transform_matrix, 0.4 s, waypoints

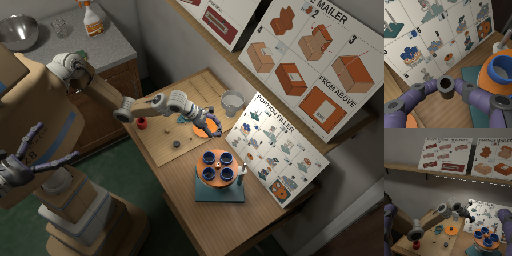R 284 -25 603, 18 98 -7, 98 -18 1, 126, tips 0 -74 146, 0 74 147. L 564 447 225, 68 25 -69, 34 -94 -1, 15, tips 0 13 145, 0 -18 146. Base. Camera 799 -250 1289, -26 51 -82, 89 46 0
right matrix: 0.002 0.984 0.177 0.284 0.072 -0.177 0.982 -0.025 0.997 0.011 -0.071 0.603; gripper: 0.126; thumb: 0.000 -0.074 0.146; index: 0.000 0.074 0.147
left matrix: 0.656 0.337 0.676 0.564 0.228 -0.941 0.248 0.447 0.720 -0.009 -0.694 0.225; gripper: 0.015; thumb: 0.000 0.013 0.145; index: 0.000 -0.018 0.146
base: 0.000 0.000 0.000

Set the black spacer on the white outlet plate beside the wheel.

right matrix: 0.001 0.984 0.176 0.284 0.072 -0.176 0.982 -0.026 0.997 0.012 -0.071 0.603
left matrix: 0.648 0.261 0.715 0.709 0.175 -0.965 0.194 0.366 0.741 0.000 -0.671 0.248; gripper: 0.001; thumb: 0.000 -0.010 0.133; index: 0.000 0.018 0.125
